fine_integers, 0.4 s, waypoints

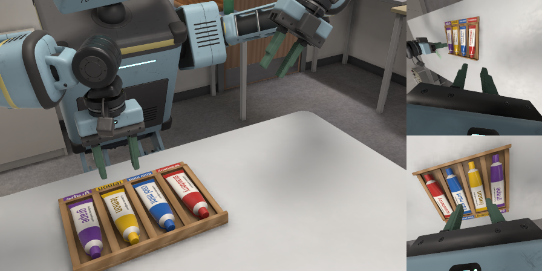R 506 -113 137, 1 0 -100, -1 -100 0, 52. L 518 221 271, 0 -58 -81, 25 79 -57, 31. Base. Camera 1117 -204 553, -78 35 -51, 43 90 -5
50626,-11301,13674,-31390,129,-101,5155,51799,22062,27123,3643,29002,-9326,3088,0,0,0

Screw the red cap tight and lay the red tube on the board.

47983,-18717,16652,-31415,132,-26,5155,51793,22052,27126,3644,29006,-9314,3088,-3,1,-1
